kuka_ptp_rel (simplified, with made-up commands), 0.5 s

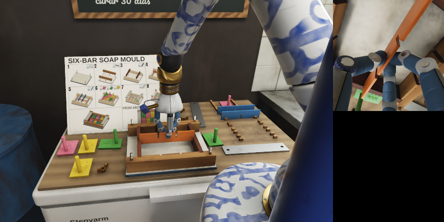R joints -38 30 -10 112 9 38 23, 428 218 933, 0 1 -100, 100 0 0, 0, tips 0 -10 145, 6 5 145, -4 5 145. Torso joints 585. Base. Camera -184 301 1336, 88 -11 -46, -12 -99 1

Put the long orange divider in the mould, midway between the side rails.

PTP_REL {A1 0.59, A2 2.83, A3 0.75, A4 0.27, A5 0.71, A6 -3.10, A7 -0.59}
GRIP(36.4)
